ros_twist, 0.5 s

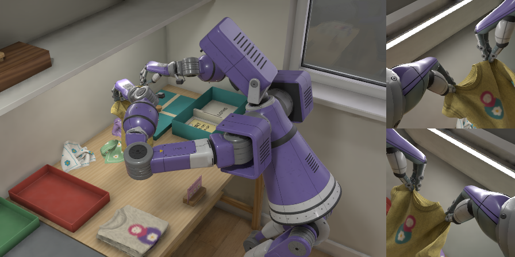R 638 -60 357, 58 19 -79, 75 24 61, 0, tips 15 38 125, 21 50 125, 5 47 126, -12 47 122. L 640 78 356, 59 -19 -79, -75 25 -61, 0, tips 15 -40 125, 21 -54 127, 2 -47 125, -12 -47 122. Base. Camera -459 1295 1281, 44 -70 -55, -85 -53 0

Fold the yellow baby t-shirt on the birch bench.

right_twist: {linear: {x: 0.000, y: 0.000, z: 0.000}, angular: {x: 0.00, y: 0.00, z: 0.00}}
right_gripper: {position: 0.000}
right_thumb: {thumb_x: 0.000, thumb_y: 0.000, thumb_z: 0.000}
right_index: {index_x: 0.000, index_y: 0.000, index_z: 0.000}
right_middle: {middle_x: 0.000, middle_y: 0.000, middle_z: 0.000}
right_ring: {ring_x: 0.000, ring_y: 0.000, ring_z: 0.000}
left_twist: {linear: {x: 0.000, y: 0.000, z: 0.000}, angular: {x: 0.00, y: 0.00, z: 0.00}}
left_gripper: {position: 0.000}
left_thumb: {thumb_x: 0.000, thumb_y: 0.000, thumb_z: 0.000}
left_index: {index_x: 0.000, index_y: 0.000, index_z: 0.000}
left_middle: {middle_x: 0.000, middle_y: 0.000, middle_z: 0.000}
left_ring: {ring_x: 0.000, ring_y: 0.000, ring_z: 0.000}
cmd_vel: {linear: {x: 0.000, y: 0.000}, angular: {z: 0.000}}
